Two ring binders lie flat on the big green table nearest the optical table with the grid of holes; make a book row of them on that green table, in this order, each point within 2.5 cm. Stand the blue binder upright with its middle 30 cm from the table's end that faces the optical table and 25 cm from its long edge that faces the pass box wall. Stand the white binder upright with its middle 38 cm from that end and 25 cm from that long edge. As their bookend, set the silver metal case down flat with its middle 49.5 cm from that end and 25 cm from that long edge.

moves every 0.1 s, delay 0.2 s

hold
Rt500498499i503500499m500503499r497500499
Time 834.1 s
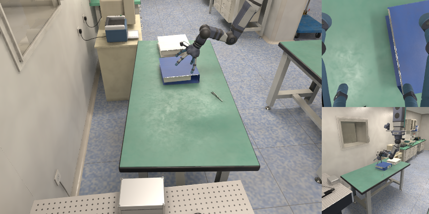C539 R540700625453588503566533567150t500414647i586500647m500586647r414500647e618662643

Rt500490495i510500495m500510495r490500495
Rt500481488i520500489m500520489r480500489
Rt500476483i524500484m500524484r476500484
Rt500481485i520500486m500520486r480500486
Rt500490491
hold
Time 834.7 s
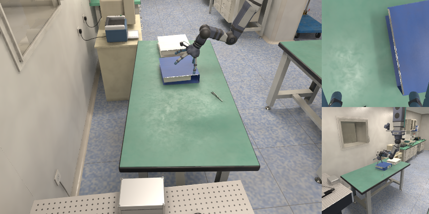C539 R540700625453588503566533567150t500393633i606500635m500606635r394500635e618662643

Rt500500499
hold
R500500500499501500500
R498500500497504500500
R495499500494509500500
R491498499490515500500
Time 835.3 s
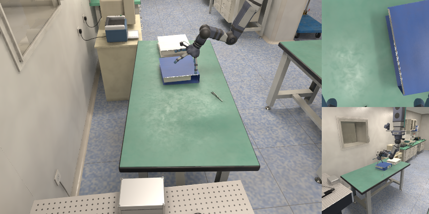C539 R540701625453588503567534566150t500387627i614500629m500614629r386500629e618662643

R488497499485521500500
R484496499481527500500
R480495501478532500500
R476492502474537500500
R472490505471542501500
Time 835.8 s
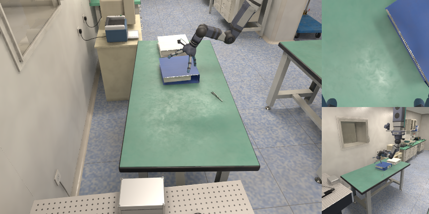C539 R534699624454589497585545526150t500387627i614500629m500614629r386500629e615661644

R468488509469545500500
R465486513467548501500
R462483518465551501500
R462483523464552501500
R459480531463553503500
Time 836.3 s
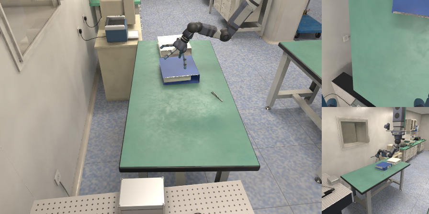C539 R516693628448584488566531431150t500387627i614500629m500614629r386500629e609658647

R462481535463553503500
R464480541463552504500
R466480545464550506500
R472482548466547507500
R476483548468544508500
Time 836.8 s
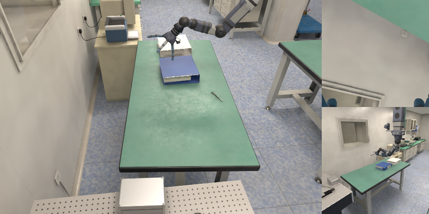C539 R495682647433574491476467409150t500387627i614500629m500614629r386500629e601653651

R480484548470541508500
R485486545474536508500
R490488541478531508500
R493491535481526508500
R495493529485521507500
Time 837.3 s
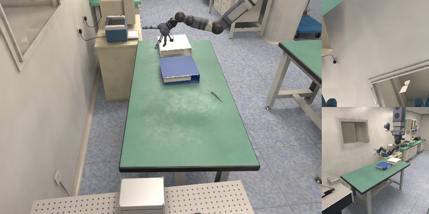C539 R483674672423563508437426477150t500387627i614500629m500614629r386500629e596648656

R498495522490516505500
R499496513494510503500
R499498506
hold
R500500500500500500500
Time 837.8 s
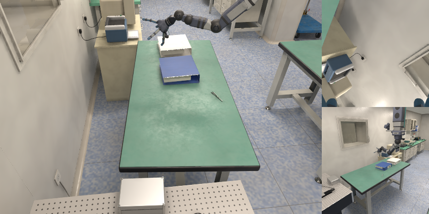C539 R481670685421559519443419514150t500387627i614500629m500614629r386500629e594647658

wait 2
B499496503
B497487510
B494475521
B492462531
B490452538
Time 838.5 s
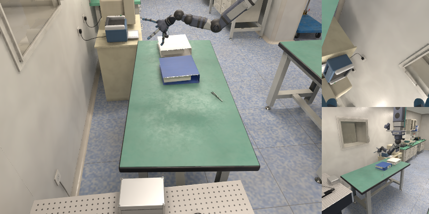C539 R480670685421559518443419513150t500387627i614500629m500614629r386500629e594646660

R500500501 B489444544
B488440548
B488438550
B488440549
B489444545
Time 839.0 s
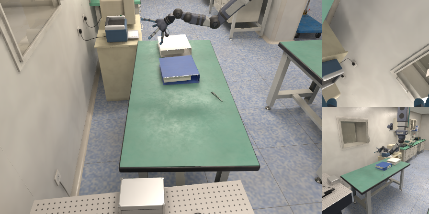C539 R478670687419559506441419504150t500387627i614500629m500614629r386500629e594646678

B490451539
B492460532
B494472524
B497485513
hold
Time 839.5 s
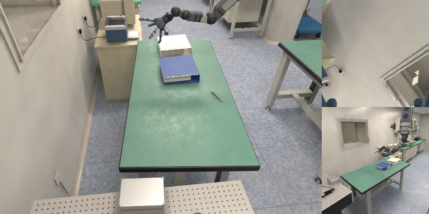C539 R474670688419559493441419495150t500387627i614500629m500614629r386500629e590646698

hold
hold
hold
hold
hold
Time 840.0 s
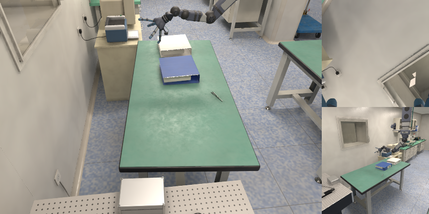C539 R474670688420559491441419494150t500387627i614500629m500614629r386500629e590646701

R500503500e500503500
R500509500e500509500
R500516500e500516500
R500522500e500520500
R500526500e501522500
R500526500e501522500
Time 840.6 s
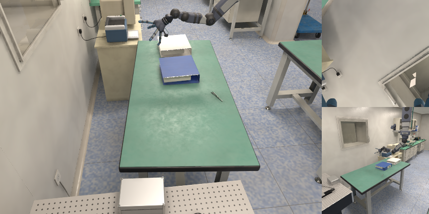C539 R474676688420559491441419494150t500387627i614500629m500614629r386500629e590650701

R500522500e500521500
R500520500e500521500
R500519500e500521500
R500520500e500521500
R500520500e500521500
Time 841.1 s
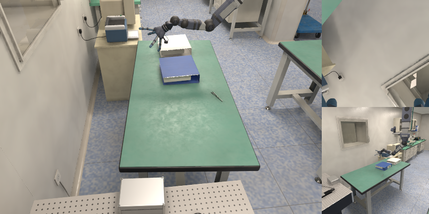C539 R474689688420559491441419494150t500387627i614500629m500614629r386500629e590662701

R500521500e500521500
R500521500e500521500
R500520500e500521500
R500518500e500521500
R500514500e499519500
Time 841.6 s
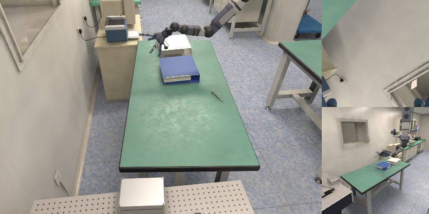C539 R474700688420559491441419494150t500387627i614500629m500614629r386500629e590673701

R500507500e499511500
hold
hold
hold
hold
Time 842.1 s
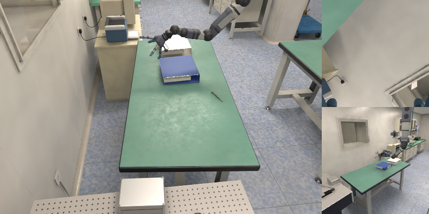C539 R474704688420559491442419494150t500387627i614500629m500614629r386500629e590681701

R496505498500500502500
R493511496500500504500
R492520496499499505500
R493528497499499504500
R497533499
R502531499500500501500
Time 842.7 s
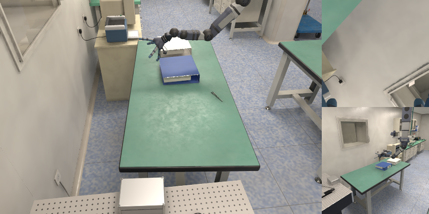C539 R471709687417555490445417494150t500387627i614500629m500614629r386500629e590681700

R511522501
R519511502
R526505503
R534506503500500498500
R542505504t500497497
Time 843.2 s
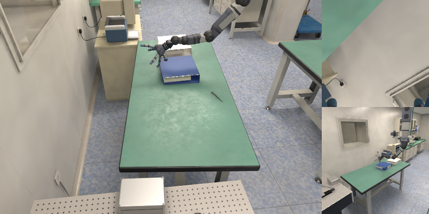C539 R474721687416553490448415494150t500389628i614500629m500614629r386500629e594684701

R545503504500500498500t500496497
R546503505500500498500t500496497
R547503505500500498500t500496497
R549502505501500498500t500497497
R551502505501500497500
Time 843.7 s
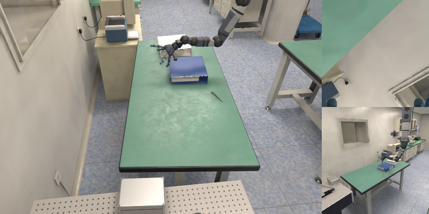C539 R495722689417555490446416494150t500388628i614500629m500614629r386500629e613695703

R552502505t500497497
R551502505500501498500
R551502505500501498500t500496496
R550502505500500498500
R546502505500500498500
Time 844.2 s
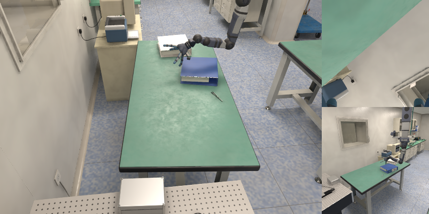C539 R521723692419558491443418493150t500388628i614500629m500614629r386500629e637701706

R541502504t500495495
R537502503500500498500t500494494
R536502504
R535500504
R532497503
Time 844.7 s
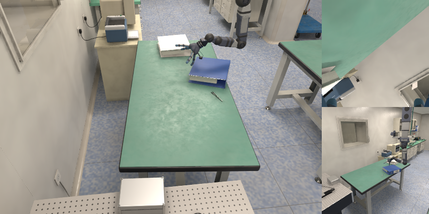C539 R545724695421560491441420492150t500389629i614500629m500614629r386500629e660700708

R517485501499501503500t500493493
R499472500499501506500
R489466499499500508500t500495495
R488468499499500509500t500498498
R491475500499500507500t500499499
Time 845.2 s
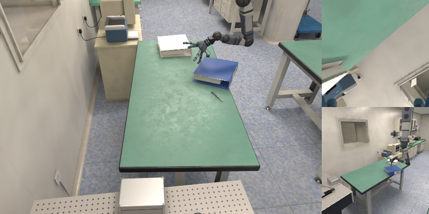C539 R556718696418557491444418494150t500388628i614500629m500614629r386500629e672697710

R494483500499500505500
R497491500
hold
hold
hold
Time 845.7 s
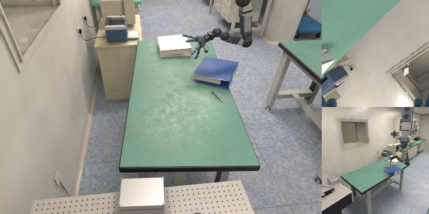C539 R552706696413547490453412495150t500388627i614500629m500614629r386500629e670698709

B498501500
B493504501
B485507503
B477510504
R501500500 B469513506
B462516507
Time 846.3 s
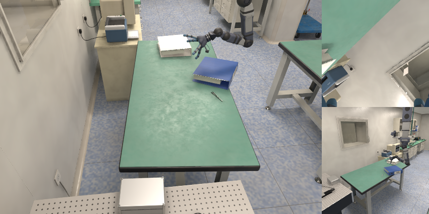C539 R555705695412547489453412495150t500388627i614500629m500614629r386500629e673698709

B456519508
B451521509
B446523511
B441524511
B438526511
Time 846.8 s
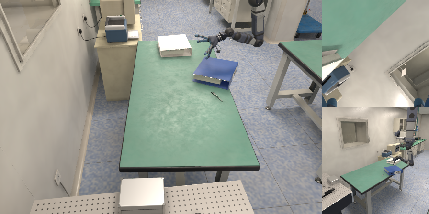C539 R579705694413547487453412493150t500388627i614500629m500614629r386500629e696698712

B437527512
B436527512
B435527512
B436527512
B438526512
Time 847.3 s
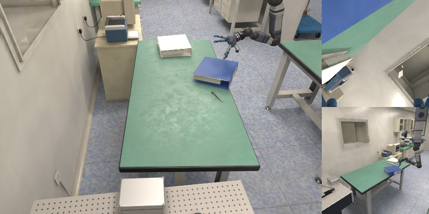C539 R616705694414547483454412491150t500388627i614500629m500614629r386500629e732698716

B441525511
B445523510
B450521510
B456519509
B462517507
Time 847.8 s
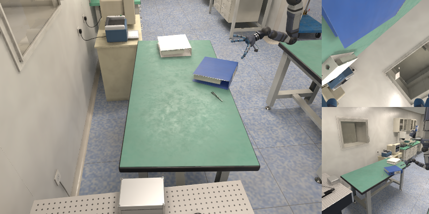C539 R652705695414547479454412489150t500388627i614500629m500614629r386500629e767698723

B468514506
B475510505
B483507503
B491504501
hold
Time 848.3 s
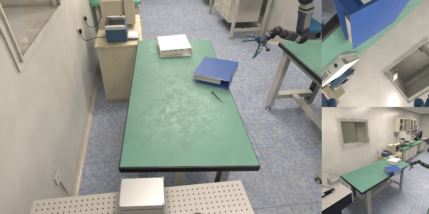C539 R674706697415547477454412488150t500388627i614500629m500614629r386500629e788698727

hold
hold
hold
hold
R497503499498501500500t500504503i496500502m500496502r504500502
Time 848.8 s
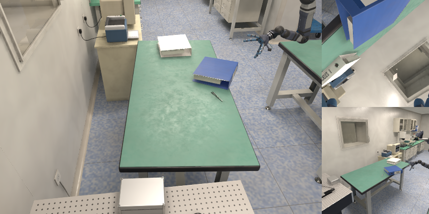C539 R676705697415547477454412488150t500388627i614500629m500614629r386500629e791698728

R494508499496502500500t500507507i492500505m500492505r508500505
R490513498493504501500t500510509i489500506m500489506r511500506
R487519497490505501500t500511509i489500507m500489507r511500507
R484524497487506501500t500512508i488500508m500488508r512500508
R484527497485506501500t500512508i489500508m500489508r512500508
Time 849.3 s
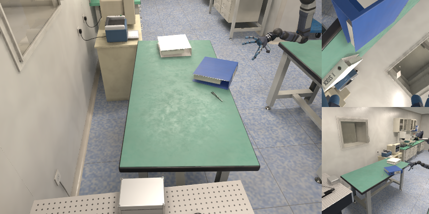C539 R673710696414545477455411497150t500396635i605500634m500605634r395500634e790698728

R486528496484506501500t500507505i491500506m500491506
R488528497484507501500t500506503i489500505m500489505r511500505
R490528498484507501500t500498499i499500501m500499501r499500500
R492528498484506501500t500501500i498500501m500498501r501500501
R494528499484505501500t500501501i500500501m500500501r500500501
